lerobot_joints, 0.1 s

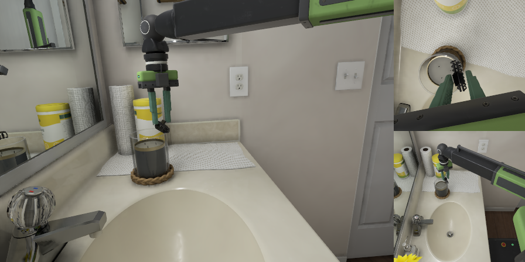R joints -55 260 0 -90 28, 500 637 986, 0 0 -100, 45 -89 0, 29. Torso joints 742. Camera -162 556 1111, 97 -4 -25, -5 -100 -5
{"j1.pos": -54.7, "j2.pos": 259.6, "j3.pos": 0.2, "j4.pos": -89.9, "j5.pos": 28.2, "grip.pos": 27, "t1.pos": 741.8}

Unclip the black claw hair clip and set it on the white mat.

{"j1.pos": -54.8, "j2.pos": 259.6, "j3.pos": 0.2, "j4.pos": -89.9, "j5.pos": 28.2, "grip.pos": 27, "t1.pos": 741.8}
